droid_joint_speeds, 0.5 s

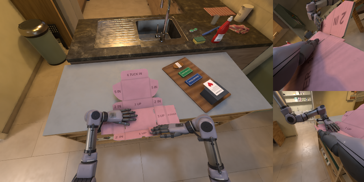R joints -1 22 116 82 -106 -19, 313 -180 871, -57 32 -76, 44 90 5, 30, tips 55 104 74, 30 143 97, 5 155 100, -20 144 98, -44 123 85. L joints 8 0 96 58 -89 -76, 457 91 791, 10 -36 -93, -11 92 -36, 31, tips 55 -104 75, 30 -145 95, 5 -155 100, -20 -144 97, -44 -119 89. Torso joints 451. Base. Head 0 58. Camera 230 0 1550, 53 0 -85, 0 -100 0

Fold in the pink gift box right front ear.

[0.03, 0.12, -0.06, 0.20, 0.08, 0.22, 0.69, 0.000, 0.000, 0.000, 0.000, 0.000, 0.000, 0.000, -0.001, 0.002, 0.000, 0.000, 0.000, 0.000, 0.000, 0.000, 0.00, 0.00, 0.00, 0.00, 0.00, 0.00, 0.84, 0.000, 0.000, 0.000, 0.000, 0.000, 0.000, 0.000, 0.000, 0.000, 0.000, 0.000, 0.000, 0.000, 0.000, 0.000, 0.000, 0.000, 0.000, 0.000, 0.00, 0.00]
